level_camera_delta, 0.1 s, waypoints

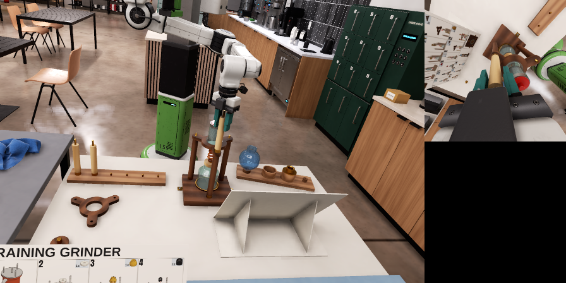R 103 445 980, 1 100 0, -81 1 59, 35. Base. Camera 818, 7 47 88, 99 -15 0

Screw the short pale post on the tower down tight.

R500499500500421500500 B500500500
